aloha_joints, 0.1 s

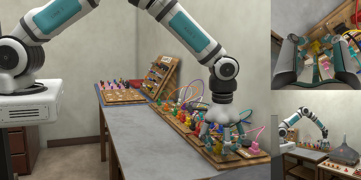R joints 17 46 87 4 43 -18, 660 -167 49, 8 2 -100, 100 -2 8, 57, tips 0 -38 147, 36 -12 147, 21 29 147, -21 29 147, -36 -12 147. Torso joints 622. Base. Camera 237 -723 373, 24 95 -22, 97 -25 0
[0.291, 0.800, 1.520, 0.067, 0.749, -0.317, 0.36, 0.000, -0.038, 0.147, 0.036, -0.012, 0.147, 0.021, 0.029, 0.147, -0.021, 0.029, 0.147, -0.036, -0.012, 0.147, 0.622, 0.000, 0.000, 0.000]

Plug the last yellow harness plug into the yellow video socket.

[0.291, 0.789, 1.522, 0.067, 0.759, -0.315, 0.36, 0.000, -0.037, 0.147, 0.034, -0.012, 0.147, 0.021, 0.030, 0.147, -0.021, 0.030, 0.147, -0.035, -0.011, 0.147, 0.622, 0.000, 0.000, 0.000]
